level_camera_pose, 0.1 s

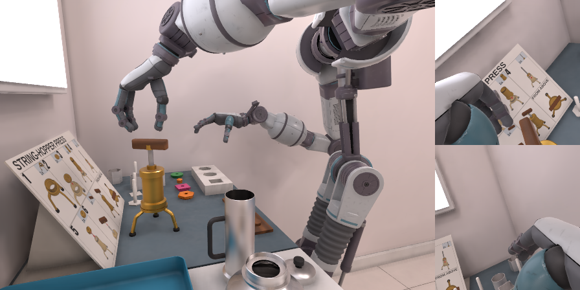R -28 162 1109, -50 52 -69, -87 -30 40, 119, tips 21 -14 152, 30 130 154, 6 130 155. L -189 71 673, 0 100 0, 99 0 -12, 48, tips 22 -22 153, 30 -91 154, 6 -91 155. Base. Camera 1192, 0 19 98, 100 1 0
R493540527450552431413470540119t500500500i500500500m500500500 L453518418500600500599500488048t500500500i500500500m500500500 B500500500

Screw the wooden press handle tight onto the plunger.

R493541527 L453518419500600500599500489040t500492499i500505500m500503499
